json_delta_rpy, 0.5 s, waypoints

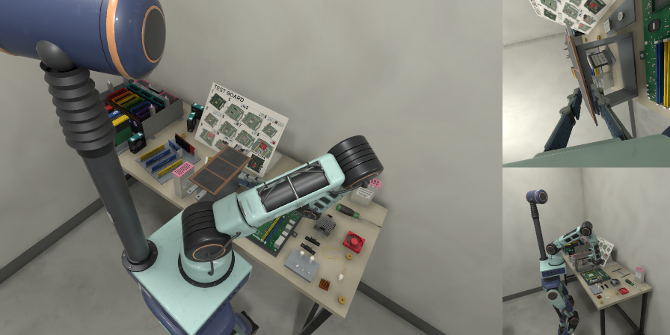R 368 146 192, -9 96 -26, 3 -26 -97, 24. Base. Camera -201 -246 1009, 57 37 -73, 64 -76 11

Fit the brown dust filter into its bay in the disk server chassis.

{"arm": {"position": {"x": -2.8, "y": 33.3, "z": -11.5}, "rotation": {"roll": 14.8, "pitch": 1.4, "yaw": 0.4}}}
